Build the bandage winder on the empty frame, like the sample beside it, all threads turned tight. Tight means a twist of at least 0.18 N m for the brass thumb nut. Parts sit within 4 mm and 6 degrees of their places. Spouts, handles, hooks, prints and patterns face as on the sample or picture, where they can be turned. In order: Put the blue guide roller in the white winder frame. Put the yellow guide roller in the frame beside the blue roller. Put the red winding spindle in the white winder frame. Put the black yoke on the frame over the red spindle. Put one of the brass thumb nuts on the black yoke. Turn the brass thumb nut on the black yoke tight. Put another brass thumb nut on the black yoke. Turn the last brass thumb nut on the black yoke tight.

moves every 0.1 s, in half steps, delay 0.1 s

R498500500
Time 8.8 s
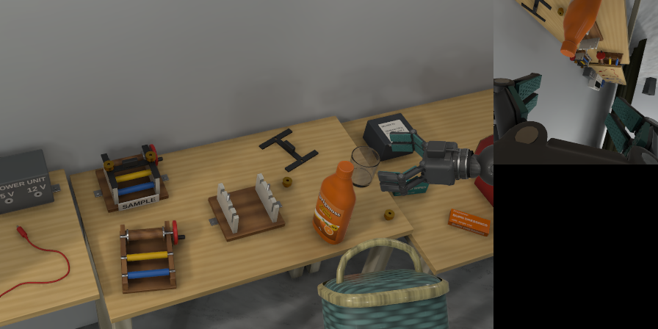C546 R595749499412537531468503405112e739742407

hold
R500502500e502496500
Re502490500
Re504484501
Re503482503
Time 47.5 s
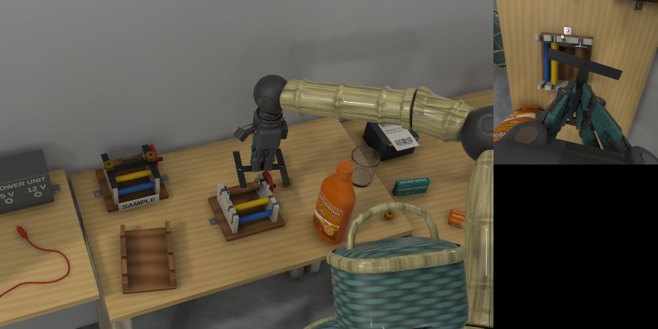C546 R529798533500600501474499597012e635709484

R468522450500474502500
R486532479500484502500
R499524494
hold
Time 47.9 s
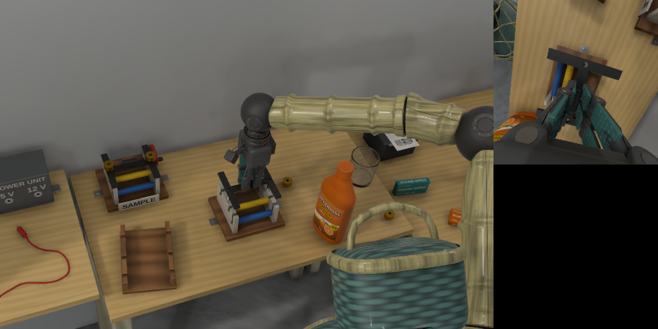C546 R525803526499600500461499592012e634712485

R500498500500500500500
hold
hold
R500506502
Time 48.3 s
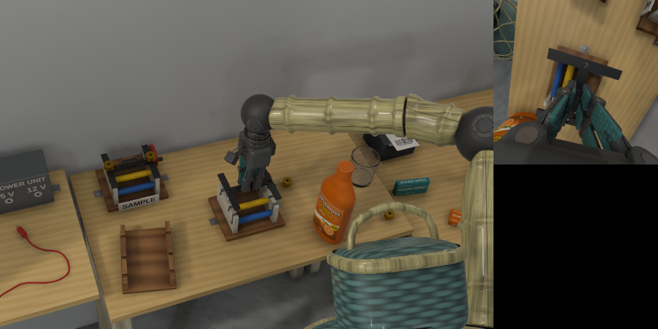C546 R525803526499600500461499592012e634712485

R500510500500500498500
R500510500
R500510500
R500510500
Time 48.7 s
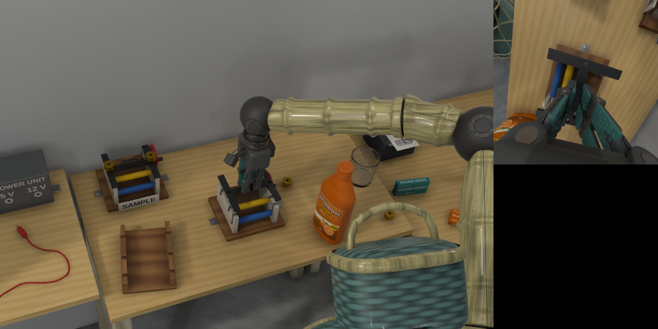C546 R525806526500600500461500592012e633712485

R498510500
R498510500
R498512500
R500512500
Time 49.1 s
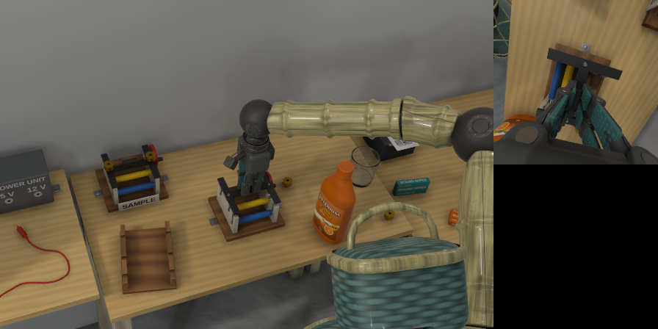C546 R525808526500600500461500592012e633713486

R500512500
R500510500
R500510500e501510504
R500512500
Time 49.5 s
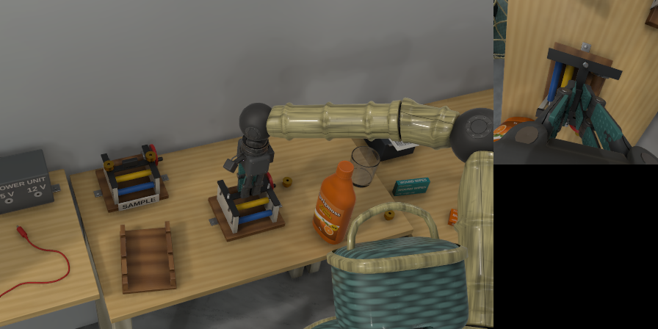C546 R525810526500600500461500592012e632714486

hold
R500500500
hold
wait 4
R500500500500500500514
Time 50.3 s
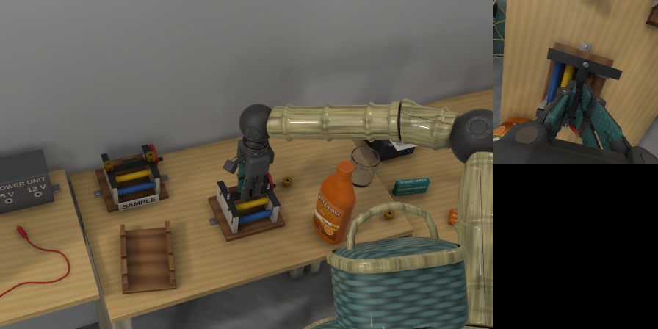C546 R525811526500600500461500592012e633715486

hold
hold
hold
R498494498
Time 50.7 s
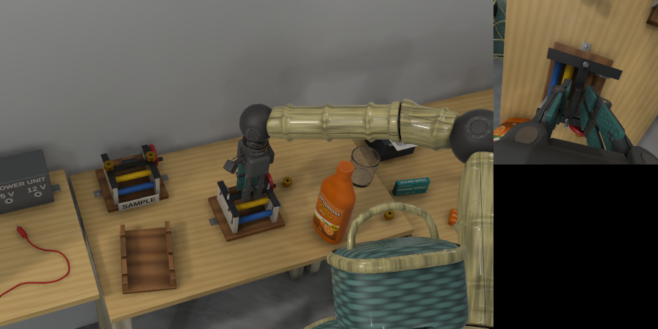C546 R525811526500600500461500592026e633715486

R500474500500504500500
R505454505500510500520
R519446518500520500500
R535452536498532500500e519480490
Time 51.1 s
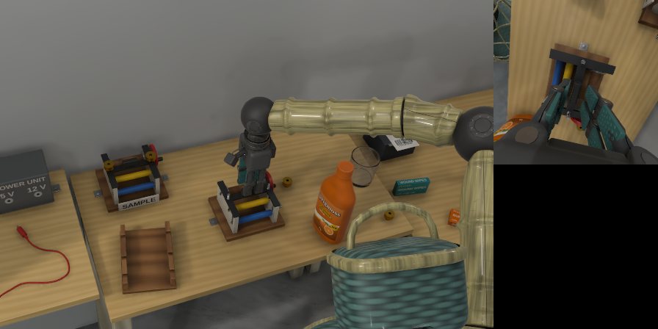C546 R528801529500600500472500596046e634710484

R553474559498536500500e528496496
R566494574500536500500e531506499
R569504576500538498500e529510500
R564510571500538498500e522512503
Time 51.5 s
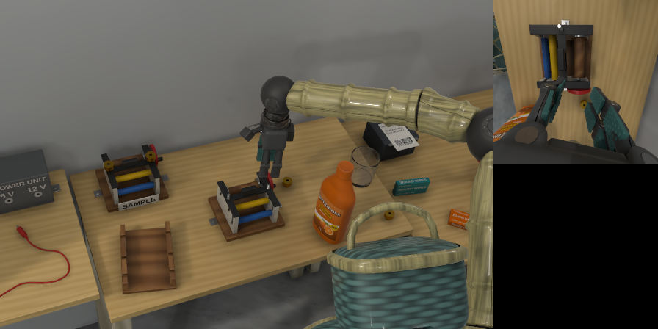C546 R540800543500600499496501600046e640711483

R553526559500536500500
R541544546500536500500
R528566531500536498500
R515576518500534498500e493528513
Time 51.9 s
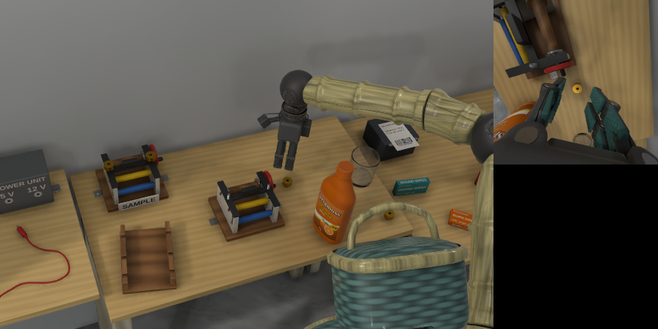C546 R550809553500600499524501597046e642715485

R505568505502526498500e493528513
R502552500502518500500
R498526498500510500500
hold
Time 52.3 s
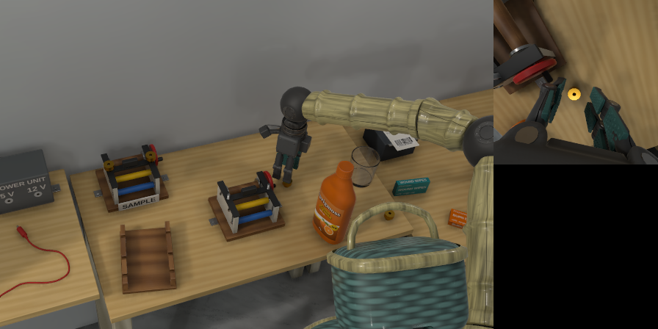C546 R550820554500600499539501592046e641719487

hold
hold
R500516500502500500500
R500530500
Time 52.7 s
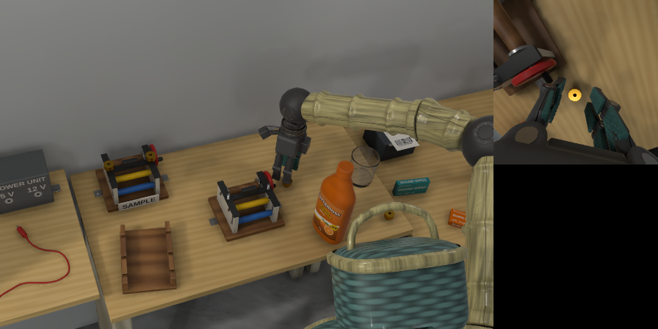C546 R550822554501600500539500592046e640720487

R500536500502500500500
R500530502
R500516500
R500504500
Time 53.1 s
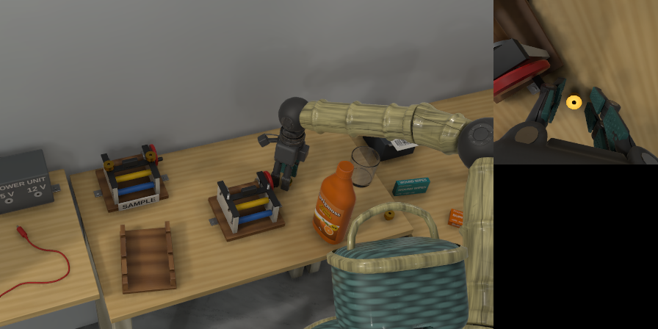C546 R550828554500600500539500592046e639722488

hold
R500500500500500500475
hold
hold
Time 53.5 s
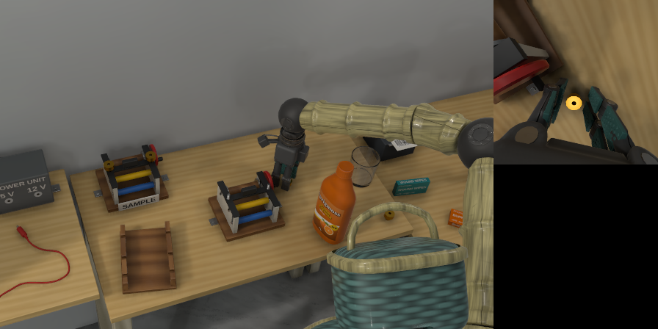C546 R550828554500600500539500592025e639722489

hold
hold
hold
R500476500500502500500e509492496
R500448500500506500500e510478490
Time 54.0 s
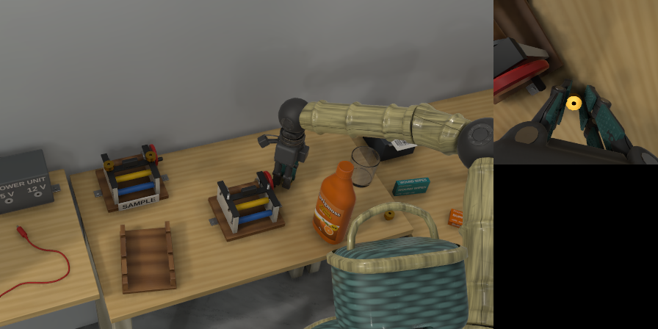C546 R550828554500600500539500592025e640722488

R500418500500512500500e508460483
R497402497500516500500e503450478
R492396490500518500500e502442474
R485402476500522500500e496442472
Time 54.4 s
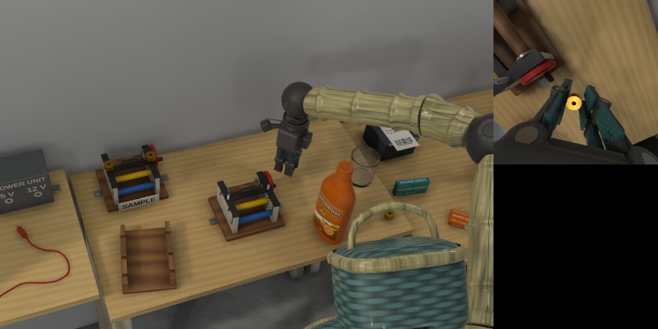C546 R550810554500600501548499588025e641711484

R467426452500522500500e488444473
R450458430498520500500e478452477
R443486422498520500500e471462481
R448504427498518500500e472472486
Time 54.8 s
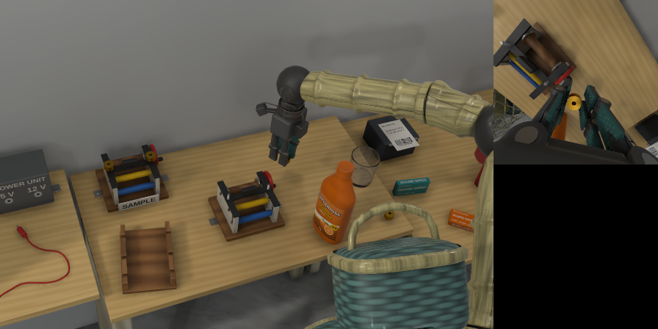C546 R542796542500600501561499579025e637700478

R466524450500512500500e479490495
R484532478500508500500
R497524495
hold
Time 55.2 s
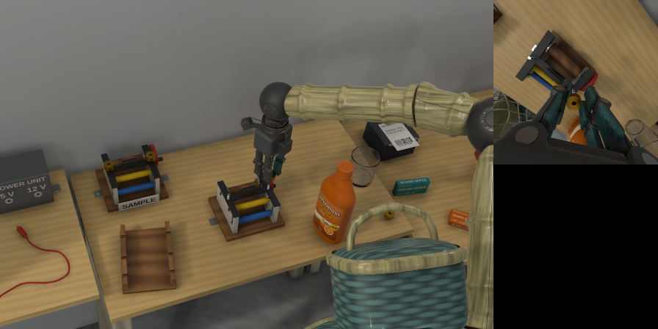C546 R536801533501600501568499573025e634699478

R500498498
hold
hold
R500504500
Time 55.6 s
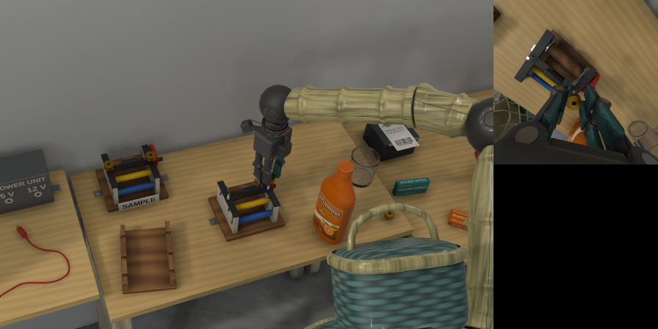C546 R536801533501600501568499573025e634699478

R498508500
R498510500
R500510500
R500510500
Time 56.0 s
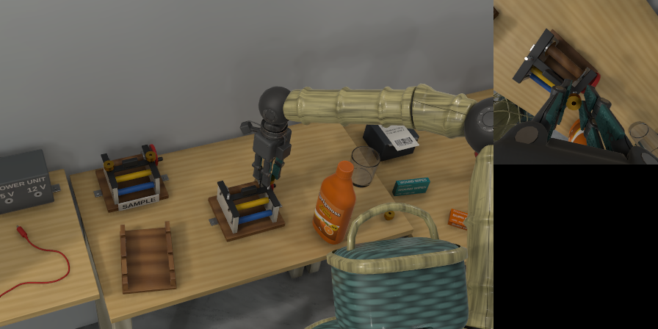C546 R536803533501600501568499573025e633700478

R500508500
R500508500
R500510500
R500508500
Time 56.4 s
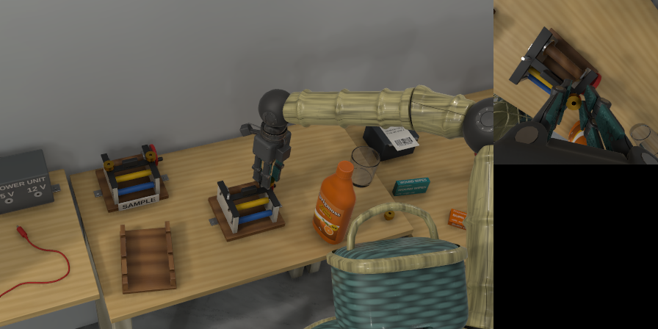C546 R536805533501600501568499573025e633701479

R500506500
R500506500498504500500
R500504500498518500500
R502502500500532500500e495492497
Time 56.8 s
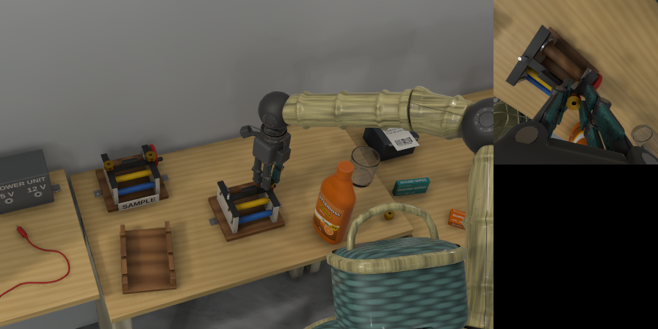C546 R536806533501600500570500571024e632700479

R502502500500536500500
R502502500500538502500
R502502500500538500500
R502504500500532500510
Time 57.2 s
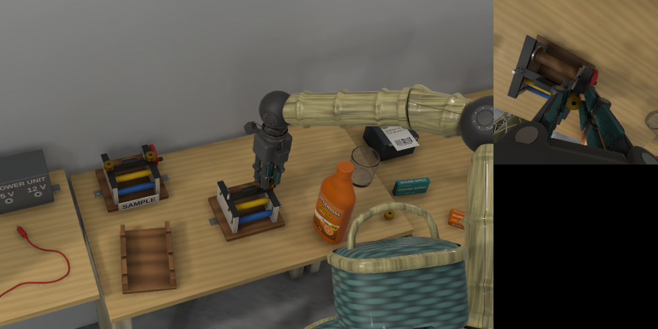C546 R537806534500600500587500549024e630697477

R500504500500518500503
hold
R500498500
hold
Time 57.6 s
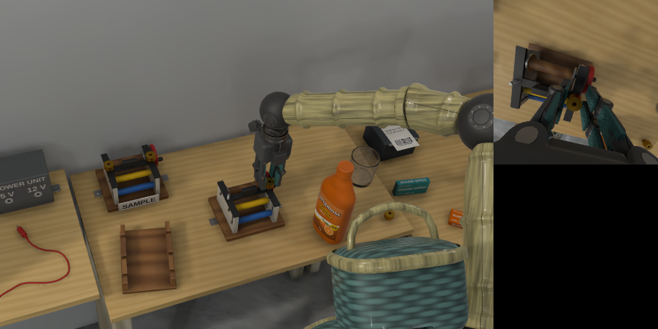C546 R537807534501600500592500539028e629697477

hold
hold
hold
hold
R503498478e511496496
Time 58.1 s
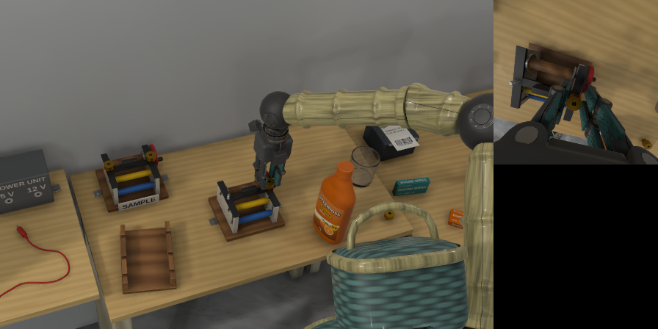C546 R537807534500600500592499539028e629696477

R505496456498500502500
R511496447
R513496450
R515498470
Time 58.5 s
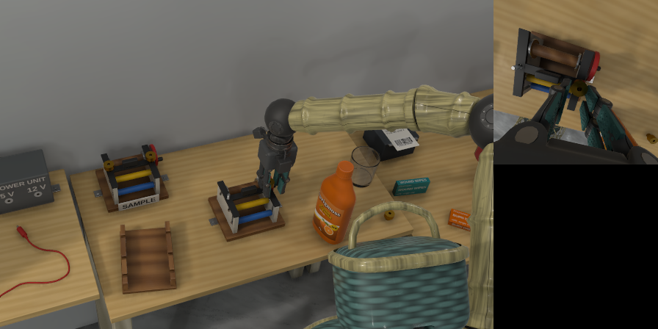C546 R540807525500600500592500539028e634693474

R513498499
R501500533e499518512
R483502560e480532524
R474502574e467536528
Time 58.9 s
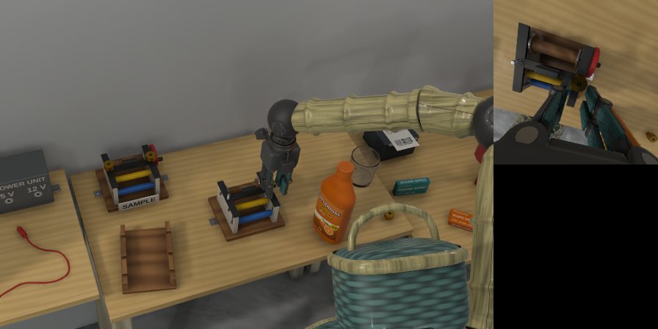C546 R539806530499600499592501540028e633696476

R476502571e464532523
R481502541502502498500e471520512
R483502504
R495500466
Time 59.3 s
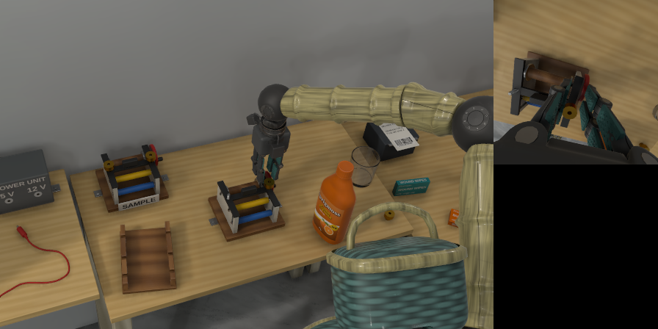C546 R535807538500600499592500539029e627700479

R515498440
R523498423e534464477
R520498427e535470479
R519498457
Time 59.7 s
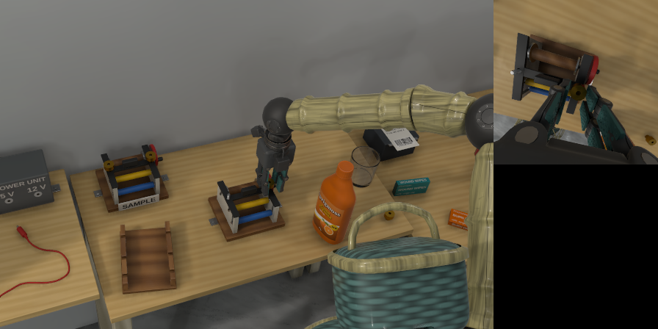C546 R540807526501600500592499538029e633693474

R514498491
R501498531
R485502560
R476502574e470538526
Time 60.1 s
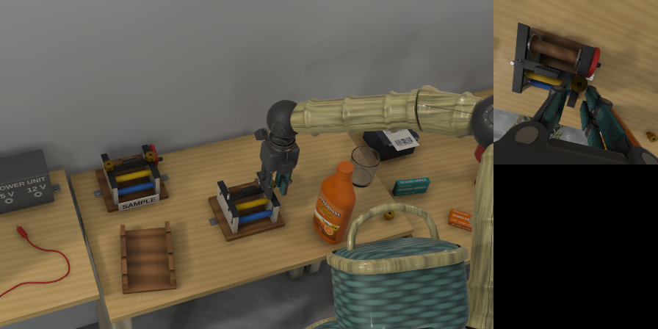C546 R539807530500600499592500539028e632695476

R477502569e470538524
R479500540e474522515
R484500507
R497500467
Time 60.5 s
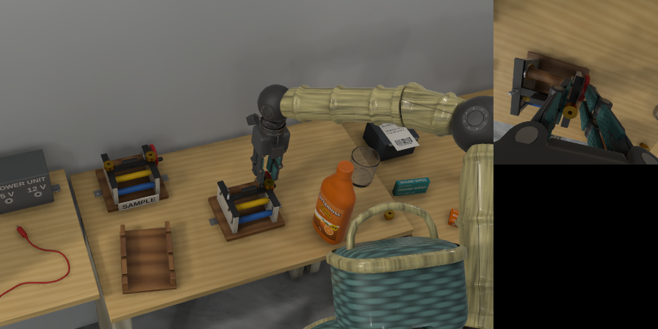C546 R535807538500600498592501539028e627700479

R515500440
R522500425e532464474
R522498427e534470477
R520498455
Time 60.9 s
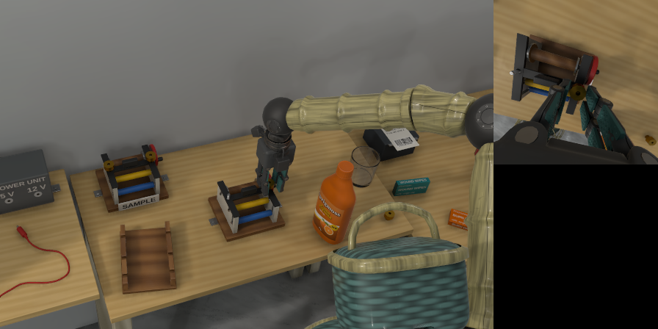C546 R540807526501600500592499538028e633693474

R514498491
R501500533
R485502560
R476502574e469538528
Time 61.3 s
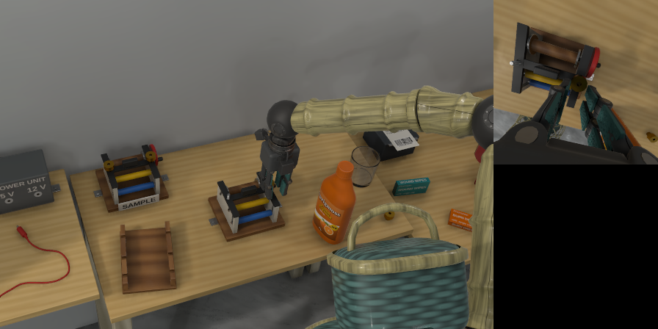C546 R539807530500600499592501539028e632695476

R476502571e470538526
R479502540
R483502504
R495500466
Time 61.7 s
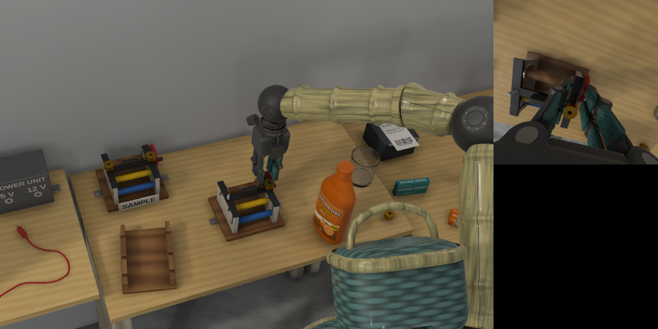C546 R534807538500600498592501539028e627700479

R515498442
R523498423e534464475
R520498427e536470477
R519498457e528482486
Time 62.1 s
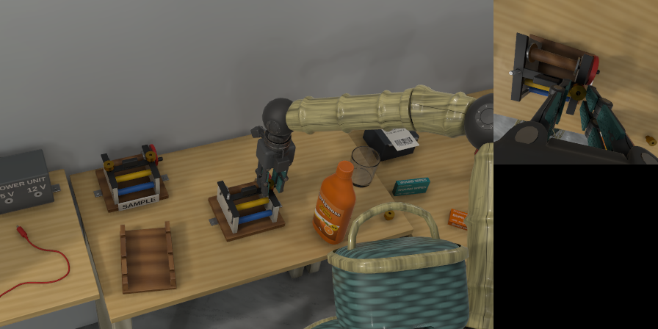C546 R540808526501600500592499538029e633693474

R514498491e519498498
R501498531e501518513
R484500556e481530520
R478502553
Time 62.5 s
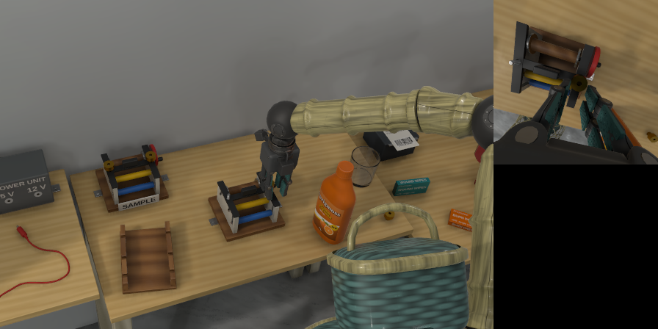C546 R539807531500600499592500539028e633696476

R482502535
R491500514
R493498503
R496500499
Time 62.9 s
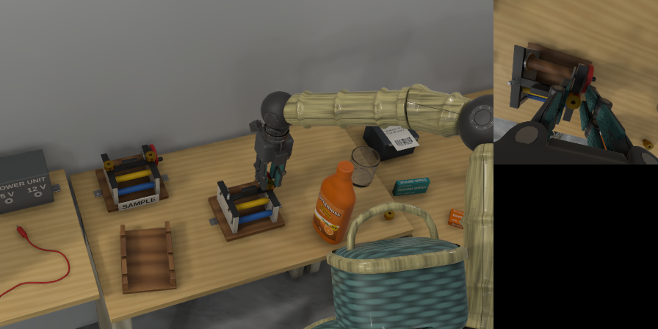C546 R537807534500600499592500539028e630698477

hold
R500500500500504500490
R502500500500522500500
R504500501502540500500e488482491
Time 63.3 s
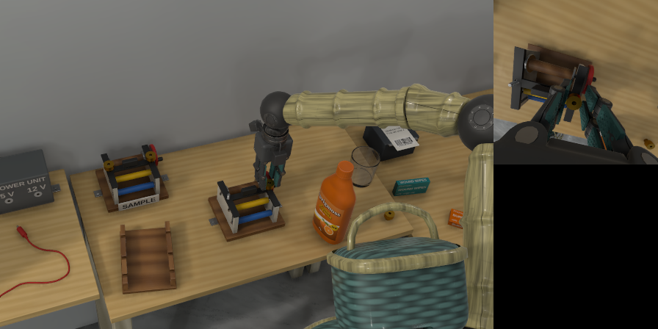C546 R537807534500600499595500532025e629697477

R502500500502550500500
R498500500500488500500
hold
R498500500500486500504
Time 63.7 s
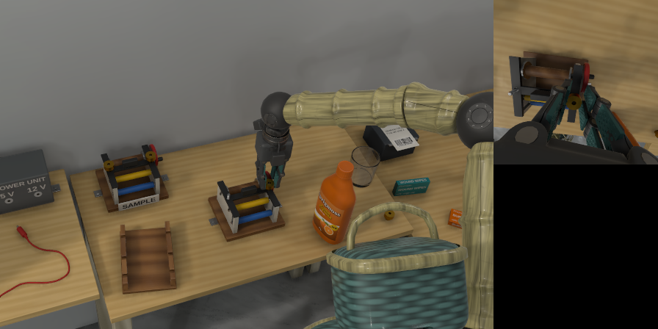C546 R537808534500600499596500528024e628695476

hold
hold
R500500500500510500500
R500500500500520500500
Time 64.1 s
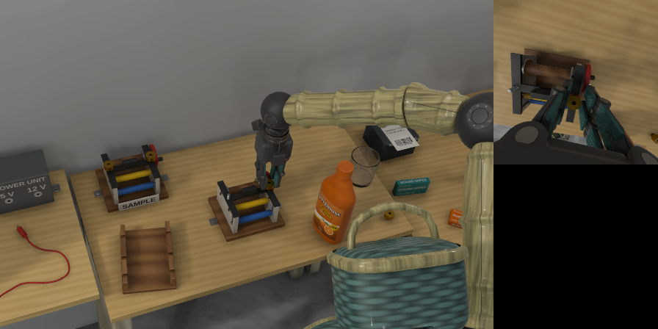C546 R537808534500600499597500525024e627695476

R498500500500518500500
R498500500
hold
hold
hold
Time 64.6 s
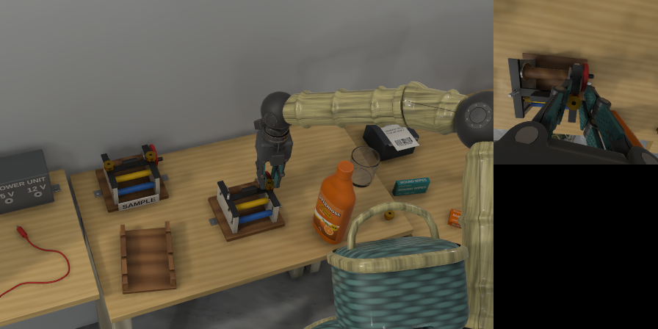C546 R537808534500600500598500520024e627694475

hold
R498500500500504500510
R498500500500504500507e503506503
Re505506503
hold
